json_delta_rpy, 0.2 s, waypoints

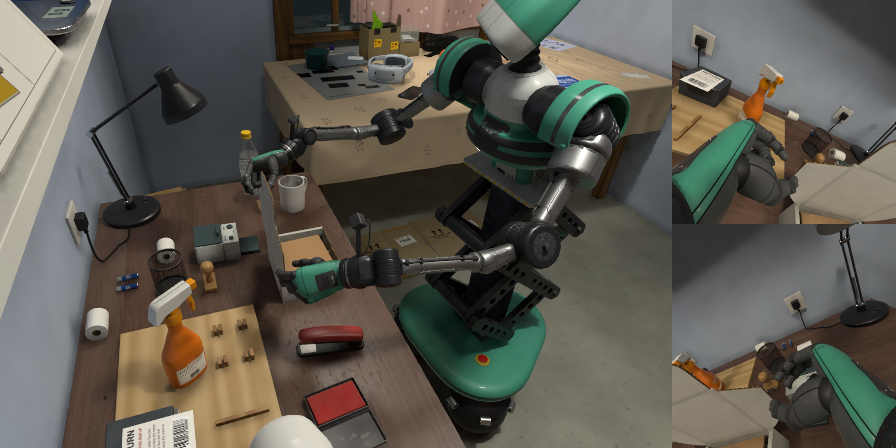R 695 -205 178, 41 81 -42, 89 -46 0, 24, tips 15 27 124, 24 66 125, 6 67 125, -10 40 66, -22 39 60. L 736 125 177, 20 -89 -42, -98 -22 1, 12, tips 15 -27 124, 15 -66 125, 6 -44 75, -10 -40 66, -22 -39 60. Base. Camera 966 831 821, -35 -73 -58, -90 43 0

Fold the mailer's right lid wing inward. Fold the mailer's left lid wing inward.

{"right": {"position": {"x": 0.1, "y": 3.9, "z": -1.0}, "grip": 0.22, "thumb": {"thumb_x": 0.0, "thumb_y": 2.0, "thumb_z": 0.0}, "index": {"index_x": -0.5, "index_y": -1.5, "index_z": 0.0}, "middle": {"middle_x": 0.0, "middle_y": -1.5, "middle_z": 0.0}, "ring": {"ring_x": 0.0, "ring_y": 0.0, "ring_z": 0.1}, "little": {"little_x": 0.4, "little_y": 0.1, "little_z": -0.6}}, "left": {"position": {"x": 0.4, "y": -3.3, "z": -2.0}, "rotation": {"roll": 0.1, "pitch": 0.0, "yaw": 0.1}, "grip": 0.09, "thumb": {"thumb_x": 0.0, "thumb_y": -3.5, "thumb_z": -0.5}, "index": {"index_x": 0.0, "index_y": 2.5, "index_z": -0.5}, "middle": {"middle_x": 0.4, "middle_y": 0.1, "middle_z": -0.3}, "ring": {"ring_x": -0.1, "ring_y": 0.0, "ring_z": 0.0}, "little": {"little_x": 0.2, "little_y": 0.1, "little_z": 0.2}}}
